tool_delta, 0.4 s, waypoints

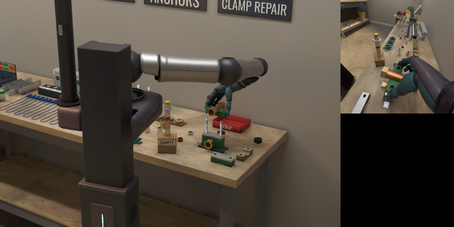R 200 793 2055, -29 88 -37, -79 -1 61, 86, tips 14 -1 126, 21 100 125, 4 100 125, -13 94 121, -28 95 107. Base. Camera 969, 0 37 93, 100 0 0

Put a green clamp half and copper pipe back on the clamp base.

R506506513504501491486t502547496i499468501m501481500r500501500l500500501 B500500500
